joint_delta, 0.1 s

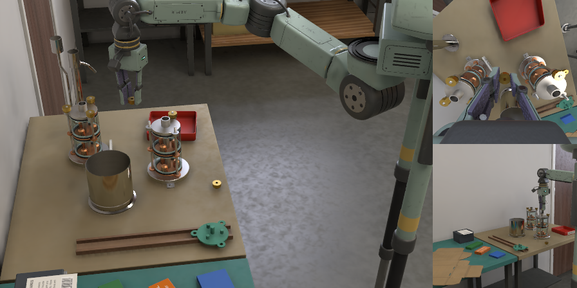R joints 42 101 -86 73 -80 97 -49, 832 -43 186, 0 0 -100, -99 14 0, 20. Torso joints 581. Base. Camera 267 1300 1026, 20 -80 -57, -97 -24 0

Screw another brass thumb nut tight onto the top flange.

R503505521525503518285491 B500500500
